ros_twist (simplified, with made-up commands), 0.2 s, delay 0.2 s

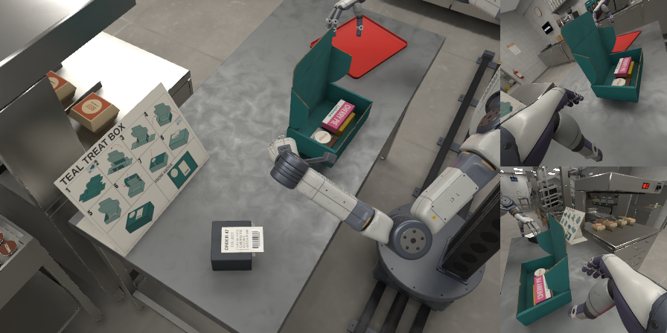R 602 -94 1073, -32 51 -80, 75 65 12, 75, tips 15 2 125, 21 92 125, 4 92 126, -13 92 122, -28 94 108. L 516 431 1004, -1 -24 -97, -66 73 -17, 96, tips 15 12 123, 21 -106 124, 4 -106 126, -12 -107 122, -28 -104 103. Base. Camera 226 1114 2010, 31 -49 -81, -85 -53 0

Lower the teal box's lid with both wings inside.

right_twist: {linear: {x: 0.002, y: 0.002, z: 0.021}, angular: {x: 0.00, y: 0.00, z: 0.00}}
right_gripper: {position: 0.075}
right_thumb: {thumb_x: 0.000, thumb_y: 0.000, thumb_z: 0.000}
right_index: {index_x: 0.000, index_y: 0.000, index_z: 0.000}
right_middle: {middle_x: 0.000, middle_y: 0.000, middle_z: 0.000}
right_ring: {ring_x: 0.000, ring_y: 0.000, ring_z: 0.000}
right_little: {little_x: 0.000, little_y: 0.000, little_z: 0.000}
left_twist: {linear: {x: 0.002, y: 0.001, z: 0.021}, angular: {x: 0.00, y: 0.00, z: 0.00}}
left_gripper: {position: 0.096}
left_thumb: {thumb_x: 0.000, thumb_y: 0.000, thumb_z: 0.000}
left_index: {index_x: 0.000, index_y: 0.000, index_z: 0.000}
left_middle: {middle_x: 0.000, middle_y: 0.000, middle_z: 0.000}
left_ring: {ring_x: 0.000, ring_y: 0.000, ring_z: 0.000}
left_little: {little_x: 0.000, little_y: 0.000, little_z: 0.000}
cmd_vel: {linear: {x: 0.000, y: 0.000}, angular: {z: 0.00}}
